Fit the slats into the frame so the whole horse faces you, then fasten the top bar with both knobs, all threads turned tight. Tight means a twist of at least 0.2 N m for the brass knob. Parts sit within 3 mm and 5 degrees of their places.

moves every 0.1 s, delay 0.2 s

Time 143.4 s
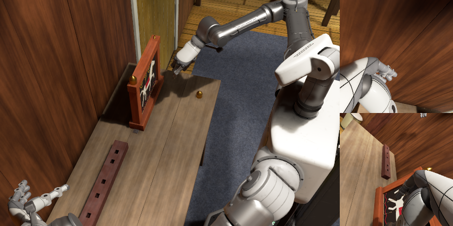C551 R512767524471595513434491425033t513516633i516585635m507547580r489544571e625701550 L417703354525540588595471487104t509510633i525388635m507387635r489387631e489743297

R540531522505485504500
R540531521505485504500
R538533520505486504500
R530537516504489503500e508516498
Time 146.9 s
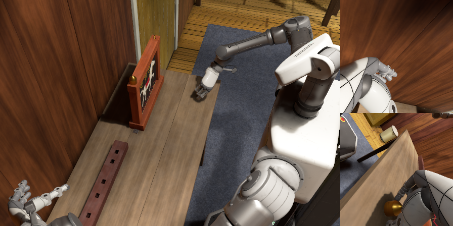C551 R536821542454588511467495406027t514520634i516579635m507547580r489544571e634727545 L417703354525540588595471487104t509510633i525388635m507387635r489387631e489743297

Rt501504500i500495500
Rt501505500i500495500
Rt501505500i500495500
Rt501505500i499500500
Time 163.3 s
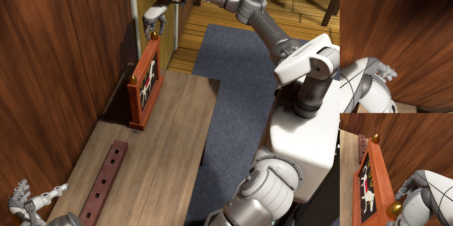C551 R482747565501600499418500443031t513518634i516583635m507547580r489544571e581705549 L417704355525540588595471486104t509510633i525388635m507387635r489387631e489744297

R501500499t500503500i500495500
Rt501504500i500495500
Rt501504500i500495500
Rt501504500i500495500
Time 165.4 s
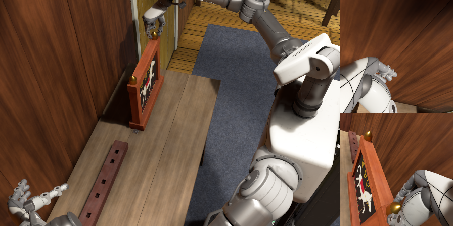C551 R481747565501600499409500459012t515530634i517570635m507547571r489545563e584703550 L416704355525540588595471486104t509510633i525388635m507387635r489387631e489743297

Rt505540481
Rt505540482
R502500500500503500500t504540482
R502500500500512500500t504540482
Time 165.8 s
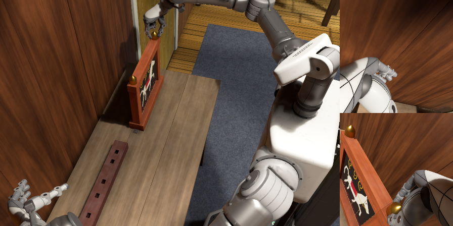C551 R481747564500600499403500474012t515530634i517570635m507548568r489546560e590702551 L417704355525540588595471486104t509510633i525388635m507387635r489387631e489744297

R502500500500520500500t504540482
R502500500500516500500t504540482
Rt504540482
Rt505540482
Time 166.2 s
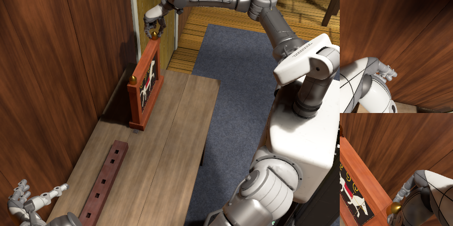C551 R481747564500600499400500490012t515530634i518569635m507548568r489546560e592702552 L416704355525540588595471486104t509510633i525388635m507387635r489387631e489744297

Rt505540482i507459479
Rt503531488i504468486
Rt501511497i501488497
R503499500t500499500i499500500
Ri499500500
Rt500499500i499500499
Rt500499500i500500499
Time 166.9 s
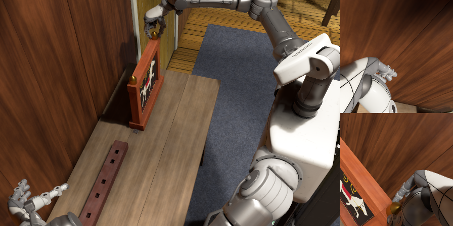C551 R481747564500600499400500492014t515529634i519571636m507548568r489546560e593701552 L417704355525540588595471486104t509510633i525388635m507387635r489387631e489744297

R501499501t500498500i500501499
R501491501t499494500i499505500m500499503r500499503
R502482501t499492500i498509500m500499506r500499506
R505473499501501501500t498491500i498511500m499500506r500499506e501485500
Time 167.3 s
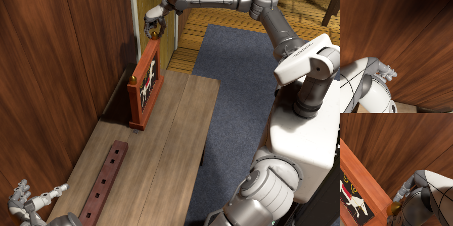C551 R482747564500600499400500493016t515528634i518573635m507548568r489546560e593701552 L417704355525540588595471486104t509510633i525388635m507387635r489387631e489744297

R510470497502502502500t500499500i499502500m499500507r500499506e507483501
R521473494503503504500t500499500i500501500m500500506r500499505e526482501
R533479492504504506500t499496500i500503500r500499504
R543485490505505508500t499492500i500508500m500500502
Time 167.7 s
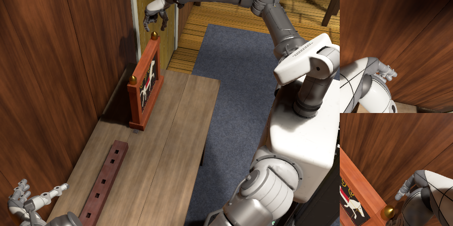C551 R483737564499600500400499495029t513519634i516583635m507548575r489545567e595696552 L417704355525540588595471486104t509510633i525388635m507387635r489387631e489743297

R547489489505506509500t499490500i500510500
R548491488505506509500t498489500i500511500
R547492488505506509500t498489500i500511500
R545492489505506509500t498489500i500511500
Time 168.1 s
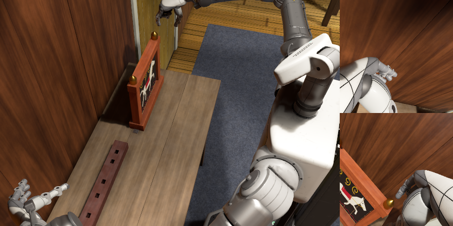C551 R499729561488599508401488502039t512513634i516590636m507547580r489544571e618686551 L417703355525540588595472486104t509510633i525388635m507387635r489387631e489743297

R543493489505506508500t498489500i500510500
R535495490504504506500t498490500i500510499
R525497492502503504500t499491499i500507499
R513500496i500504499
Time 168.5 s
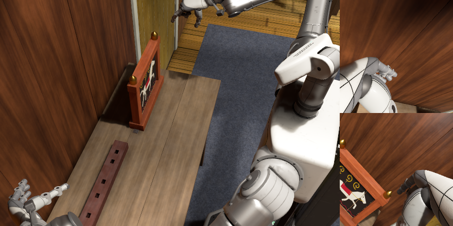C551 R517725557477596518404475509061t510499634i516605636m507547580r489544571e640667540 L417703355525540588595471486104t509510633i525388635m507387635r489387631e489743298

R505502499500500501500
hold
hold
hold
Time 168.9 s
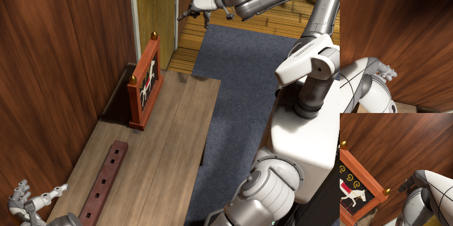C551 R523724555474594521405471511073t509490633i516612634m507547580r489544571e645660534 L417704355525540588595471486104t509510633i525388635m507387635r489387631e489743298

hold
hold
R501501500
hold
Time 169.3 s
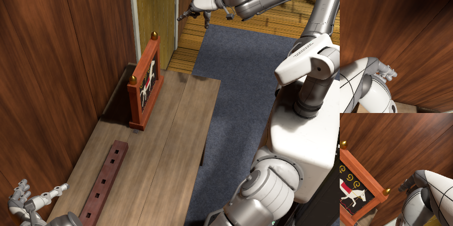C551 R523724555473594520405471511073t509490633i516612634m507547580r489544571e645660534 L417703355525540588595472486104t509510633i525388635m507387635r489387631e489743298

hold
hold
hold
hold
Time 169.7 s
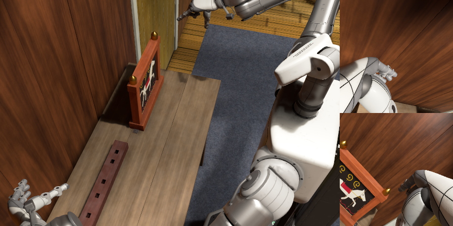C551 R523724555474594520405471511073t509490633i516612634m507547580r489544571e645660534 L417704355525540588595471486104t509510633i525388635m507387635r489387631e489743298

hold
hold
hold
hold
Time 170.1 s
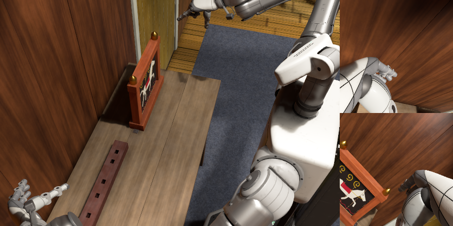C551 R523724555474594520405471511073t509490633i516612634m507547580r489544571e645660534 L417703355525540588595471486104t509510633i525388635m507387635r489387631e489743298

done
